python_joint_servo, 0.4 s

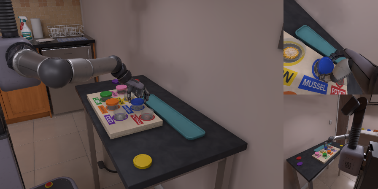R joints 137 84 35 121 54 65 -109, 463 -327 921, 0 0 -100, 90 -43 0, 53, tips 12 6 104, 20 71 105, 5 71 105, -8 36 47. Torso joints 756. Base. Camera -11 -1090 1336, 50 77 -40, 83 -55 -2
arm.servo_j([2.394, 1.473, 0.605, 2.115, 0.940, 1.136, -1.898])
arm.gripper.move(0.053)
arm.move_thumb(0.012, 0.006, 0.104)
arm.move_index(0.020, 0.071, 0.105)
arm.move_middle(0.005, 0.071, 0.105)
arm.move_ring(-0.008, 0.036, 0.047)
torso.move(0.756)
base.move(0.000, 0.000, 0.000)

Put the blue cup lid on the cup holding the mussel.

arm.servo_j([2.401, 1.476, 0.609, 2.118, 0.947, 1.145, -1.904])
arm.gripper.move(0.059)
arm.move_thumb(0.012, 0.002, 0.104)
arm.move_index(0.020, 0.075, 0.105)
arm.move_middle(0.005, 0.074, 0.106)
